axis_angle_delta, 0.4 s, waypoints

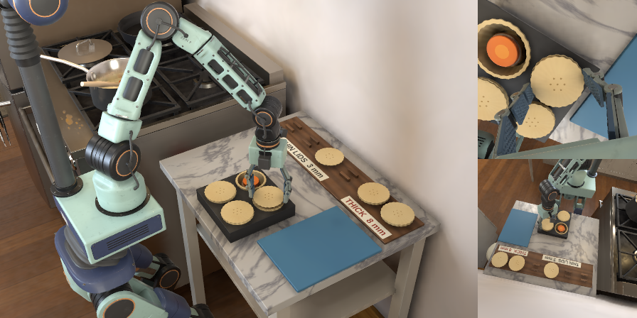R 405 -158 869, 0 -1 -100, 65 -76 1, 89. Base. Camera -293 -1140 1941, 41 67 -62, 83 -55 -4

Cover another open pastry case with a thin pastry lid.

position: 0.0 0.0 -0.2; rotation: 0.32 -0.95 0.02 0.1; gripper: 10.0
base: 0.0 0.0 0.0
